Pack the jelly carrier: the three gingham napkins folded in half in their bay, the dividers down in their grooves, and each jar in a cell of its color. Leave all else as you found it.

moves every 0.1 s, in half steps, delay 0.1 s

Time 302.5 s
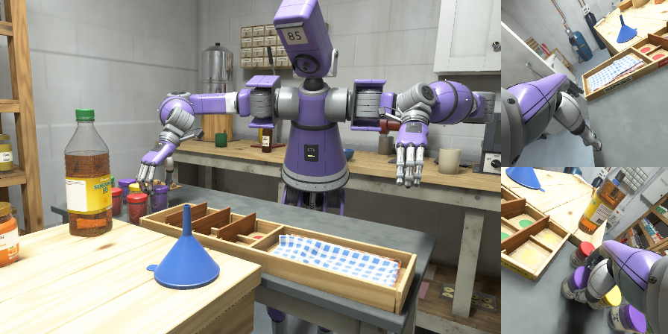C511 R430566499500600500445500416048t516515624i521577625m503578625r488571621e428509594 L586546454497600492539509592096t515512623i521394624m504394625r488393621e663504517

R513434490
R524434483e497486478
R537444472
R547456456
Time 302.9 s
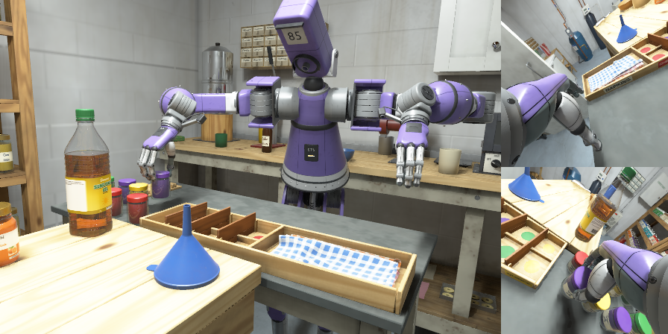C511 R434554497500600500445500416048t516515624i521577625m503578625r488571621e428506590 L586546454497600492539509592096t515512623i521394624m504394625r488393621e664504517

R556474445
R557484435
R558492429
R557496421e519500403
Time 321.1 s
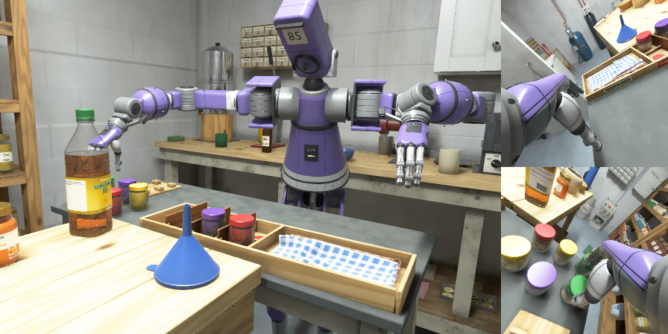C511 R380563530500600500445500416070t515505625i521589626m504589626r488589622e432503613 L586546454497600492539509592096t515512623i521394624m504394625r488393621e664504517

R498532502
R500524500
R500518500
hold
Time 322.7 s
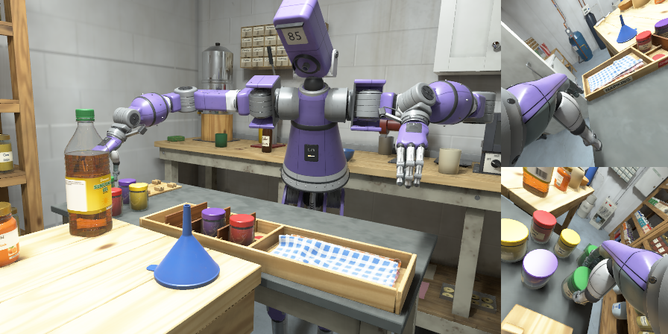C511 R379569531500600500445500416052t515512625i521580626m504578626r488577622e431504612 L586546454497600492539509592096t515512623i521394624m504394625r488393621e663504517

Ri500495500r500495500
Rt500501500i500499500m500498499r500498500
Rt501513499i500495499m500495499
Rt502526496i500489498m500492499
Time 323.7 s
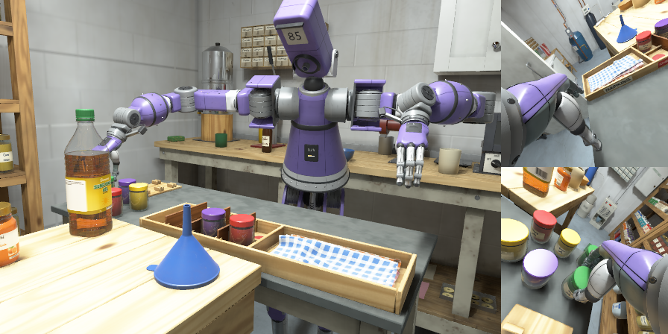C511 R379569531500600500445500416048t515515625i521577625m504578625r488571622e431504612 L586546454497600492539509592096t515512623i521394624m504394625r488393621e663504517

R500482500
R500466498e501502510
R502450498m500486497r500495499e501504510
R505434493
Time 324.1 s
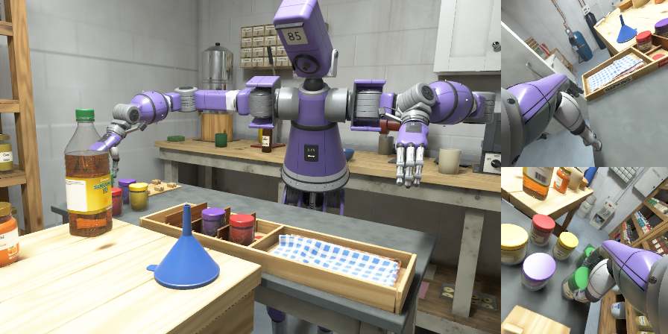C511 R379563530500600500445500416048t516515625i521577625m504578626r488571622e432504613 L586546454497600492539509592096t515512623i521394624m504394625r488393621e664504517

R511430491
R520434482i499482496r500499500
R529444473
R543458455
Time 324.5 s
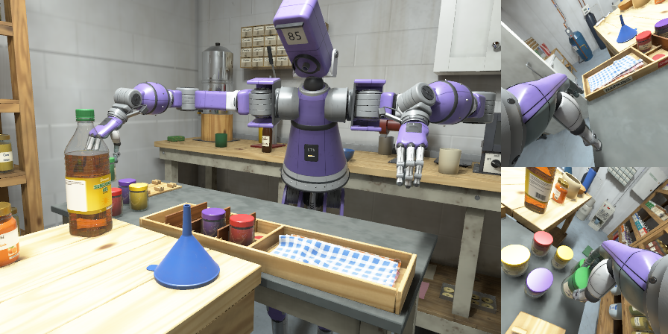C511 R383550527500600500445500416048t516515625i521577625m503578626r487570622e432503613 L586546454497600492539509592096t515512623i521394624m504394625r488393621e663504517

R554470444
R561484437
R565492434t500532491
R569498434
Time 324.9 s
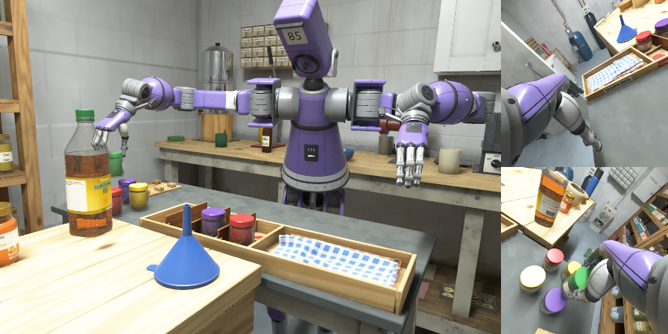C511 R395546515500600500445500416047t516515625i521577625m503578626r487570622e430504607 L586546454497600492539509592096t515512623i521394624m504394625r488393621e663504517

R570498430
R572500427
R576500425
R576498425
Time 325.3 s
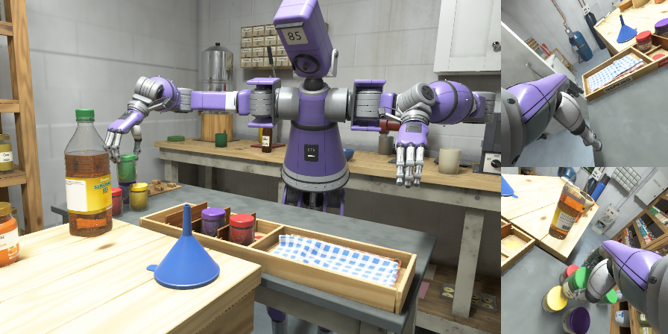C511 R410546500500600500445500416048t515515624i521577625m503578626r487570622e428505596 L586546454497600492539509592096t515512623i521394624m504394625r488393621e663504517

R576498425e496502428
R578500423e499498424
R576498425e505502417
R576500425e509506416
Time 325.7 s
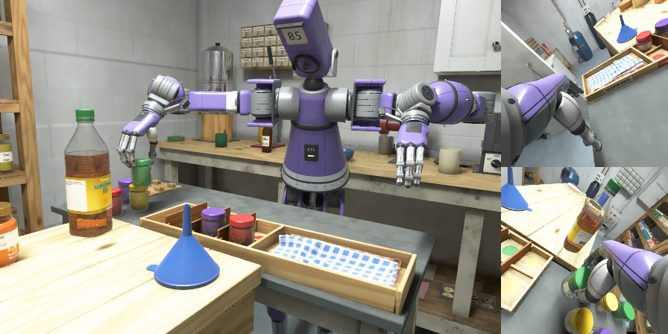C511 R426546485500600500445500416048t515515624i521577625m503578626r487570622e428506580 L586546454497600492539509592096t515512623i521394624m504394625r488393621e663504517

R572498427e514504414
R572498427e518502415
R570498430e523502419
R565498436e526502425
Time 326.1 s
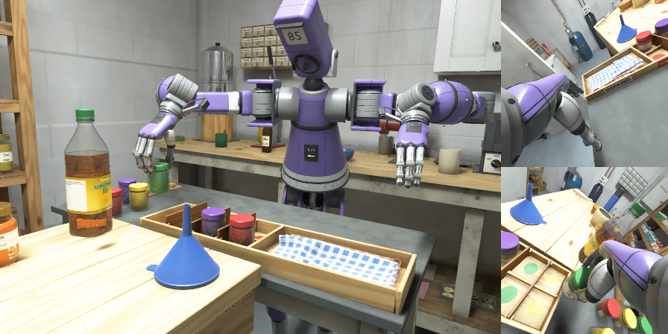C511 R441546470500600500445500416048t515515624i521577625m503578626r487570622e432507563 L586546453497600492539509592096t515512623i521394624m504394625r488393621e663504517

R561500439e528502430
R560504441e532502430
R556508443t500532492m501486496e533502436
R551516450e532506444
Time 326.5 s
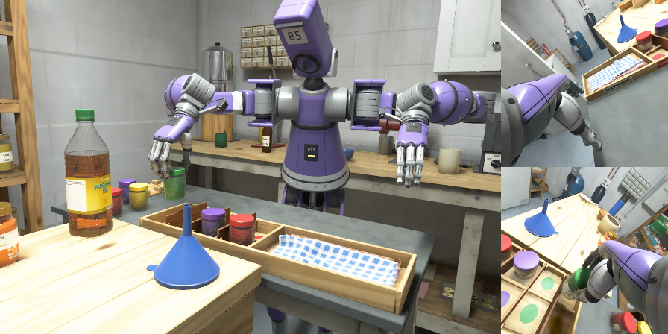C511 R453547458500600501445501416048t515515624i521577625m503578626r487570622e438507548 L586546454497600492539509592096t515512623i521394624m504394625r488393621e663504517

R540522461e527510457
R527530475e517512476
R516540484
R507546493
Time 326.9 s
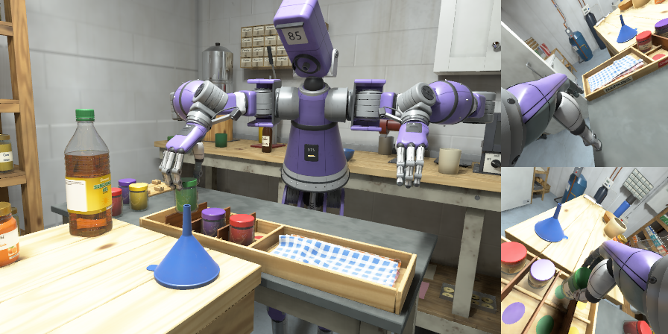C511 R460554451500600500445500416048t515515624i521577625m503578626r487570622e443510542 L586546454497600492539509592096t515512623i521394624m504394625r488393621e663504517

R504548498
R500546500
R500540500
R498532502
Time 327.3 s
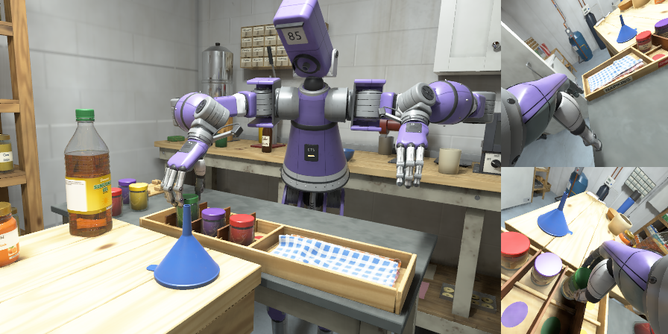C511 R460563451500600500445500416048t515515624i521577625m503578626r487570622e443514542 L586546454497600492539509592096t515512623i521394624m504394625r488393621e663504517

R500522500
R500512500
R500506500
R500504502
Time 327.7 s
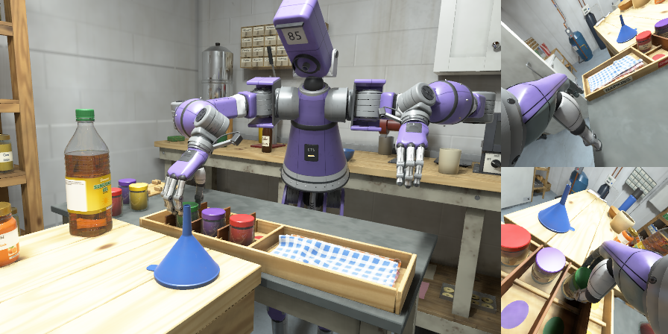C511 R460566451500600500445500416048t515515624i521576625m503578626r487570622e444516542 L586546454497600492539509592096t515512623i521394624m504394625r488393621e664504517

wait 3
R498504500t500517498i499491499m501493499
Rt500501500i500499500m500499500r500500501
Rt500499500i500501500m500501500r500501500
Rt500499500i500502500m500502500r500502500
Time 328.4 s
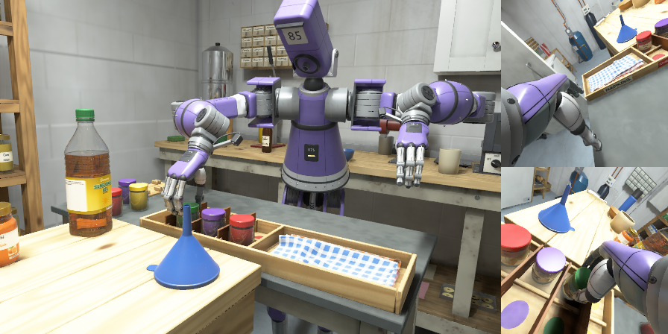C511 R460567451500600500445500416051t515512624i521577625m504579626r487570622e444516542 L586546454497600492539509592096t515512623i521394624m504394625r488393621e664504517

Rt500499500i500502500m500503500r500503499
Rt500498500i500503500m500503500r500504500
Rt500493500i500509500m500508500r500513500
Rt500490500i500511500m500509500r500516500
